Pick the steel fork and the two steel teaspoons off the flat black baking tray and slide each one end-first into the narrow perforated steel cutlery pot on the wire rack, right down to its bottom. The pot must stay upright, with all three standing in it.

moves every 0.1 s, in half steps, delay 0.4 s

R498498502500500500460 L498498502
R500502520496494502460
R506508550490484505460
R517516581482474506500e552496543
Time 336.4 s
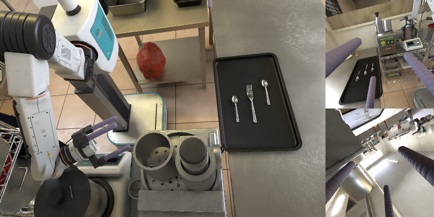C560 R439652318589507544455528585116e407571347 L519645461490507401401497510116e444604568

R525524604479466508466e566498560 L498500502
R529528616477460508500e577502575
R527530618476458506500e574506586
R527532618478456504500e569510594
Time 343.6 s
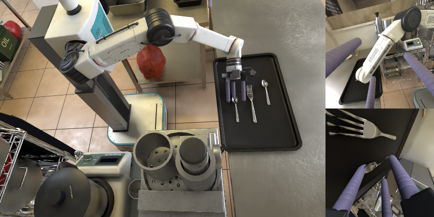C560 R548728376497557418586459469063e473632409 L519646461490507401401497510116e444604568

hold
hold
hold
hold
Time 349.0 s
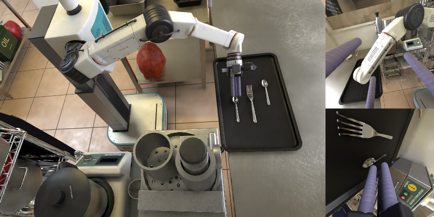C560 R548723380497557418585459469015e472629411 L519646461490507401401497510116e444604568

R495518490
R497518492
R498514496
R498508498
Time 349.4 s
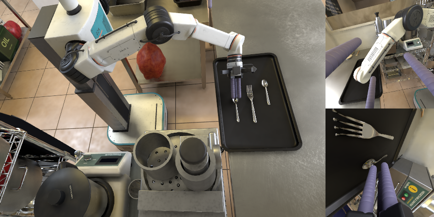C560 R548725378497557418586460468015e472630410 L519646461490507401401497510116e444604568

R498504498
hold
hold
hold
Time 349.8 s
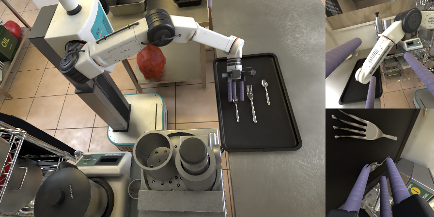C560 R548729377497558418586460468045e473633410 L519646461490507401401497510116e444604568

R496494500
R496490500500498500500
R496492500
R494496501
R496500500
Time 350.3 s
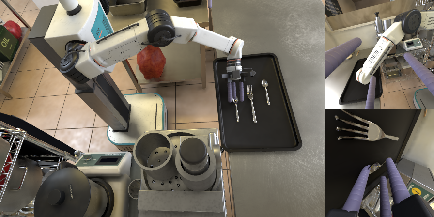C560 R548730377497558418586460468045e473634410 L519646461490507401401497510116e444604568

R498502498
R498502498
hold
hold
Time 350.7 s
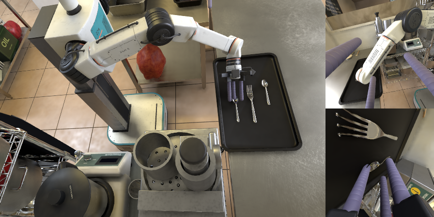C560 R548729378497557418586460469045e472632410 L519646461490507401401497510116e444604568

R498500498
R500504498
hold
R498502498
hold
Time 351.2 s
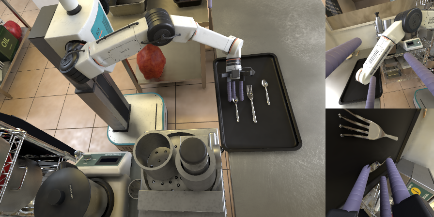C560 R548729378497557418586460469045e473633410 L519646461490507401401497510116e444604568

hold
hold
R498500498500500500486
hold
R496500498
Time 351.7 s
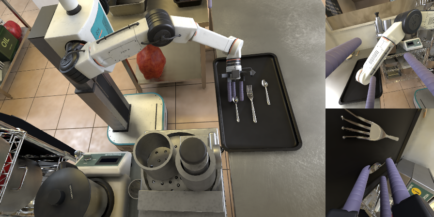C560 R548730378498557418586459469045e473634410 L519646461490507401401497510116e444604568

hold
hold
hold
R498498498502500500496
hold
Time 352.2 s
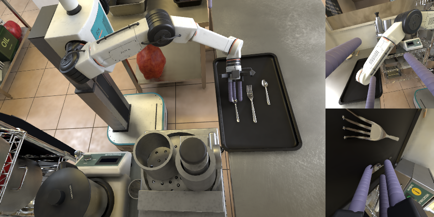C560 R548730378497557418586459469034e473634411 L519646461490507401401497510116e444604568

R498494498
R498488498
R496474498
R496460498500502500500e499486492
R496448498500506500500e501488492
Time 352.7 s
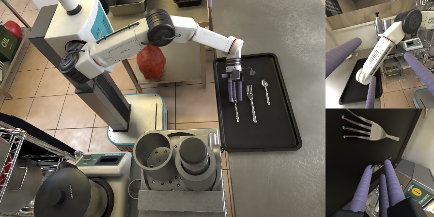C560 R548730378497558418586460469034e473633410 L519646461490507401401497510116e444604568

R496444496500512500500e499492494
R496448496500516500500e500502496
R494460497500518500500e505516493
R494474497498514500500
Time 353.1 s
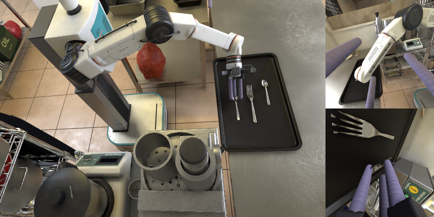C560 R548724378497558418586460468034e472629410 L519646461490507401401497510116e444604568

hold
hold
R496498498500500500500
hold
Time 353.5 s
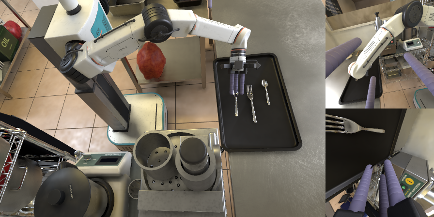C560 R547714378488558419581459458034e472627409 L519646461490507401401497510116e444604568

R490486497502506500500
R476464496502514500500
R455446492502522500500
R428442486500532504500
R416444477499538506500
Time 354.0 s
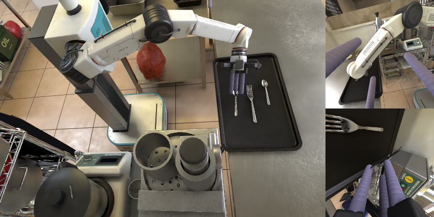C560 R547713378486557419581459458034e472628409 L519646461490507401401497510116e444604568

R415446473495540507500
R417448473493540507500
R421450473492540505500
R428452476492540503500
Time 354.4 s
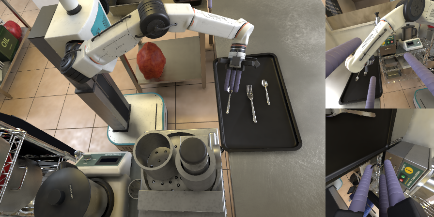C560 R538704376474558423573460445034e469619408 L519646461490507401401497510116e444604568

R432456480494540501500e495484486
R434464482494540499500
R436470486494540499500
R441474489494538497500
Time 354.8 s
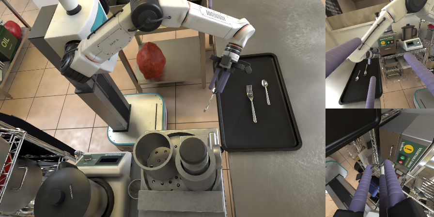C560 R521693371451554431556459428034e466610406 L519646461490507401401497510116e444604568

R445478491493538495500
R445484493493538495500
R447486493495538494500
R449486491495538490500
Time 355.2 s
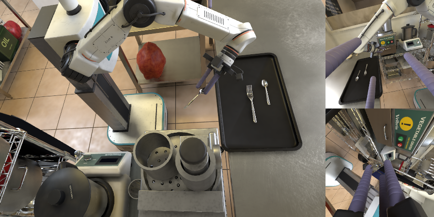C560 R507685368433552446533455417034e463603404 L519646461490507401401497510116e444604568

R449488487495538488500
R448488483495536488500
R448488481495534486500
R448488479494534482500e469460473
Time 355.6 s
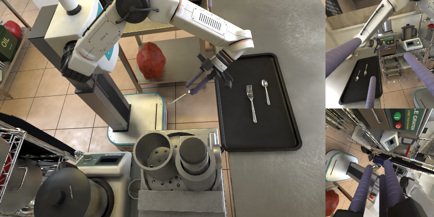C560 R496681367423553464506450413034e459598403 L519646461490507401401497510116e444604568

R448490477494532480500
R446494475494530480500
R446496475492530479500
R443498473492528475500
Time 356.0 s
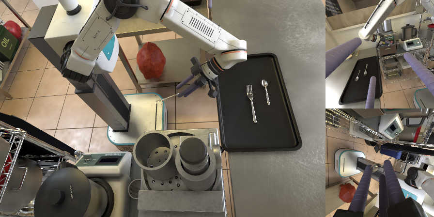C560 R485679364421559483478447418034e454590400 L519646461490507401401497510116e444604568

R441500473492524473500
R441502469489522471500
R443502465487520471500
R446504459487518469500
